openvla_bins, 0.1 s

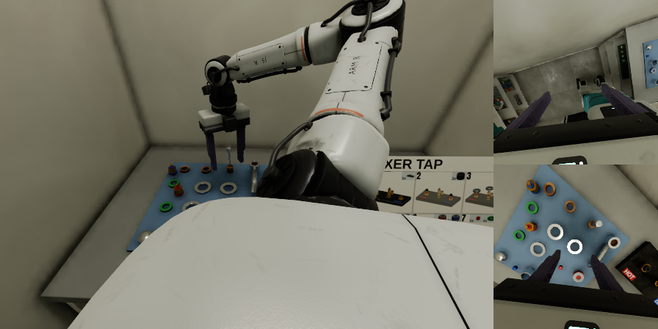R -59 -10 657, 0 80 60, 89 -27 36, 76. L -278 152 -183, 0 80 60, 18 -59 79, 128. Base. Head -79 37. Camera 1390, 0 -80 -60

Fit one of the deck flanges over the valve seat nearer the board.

127 135 133 128 127 125 151 128 128 128 128 128 128 255 128 128 128 128 128
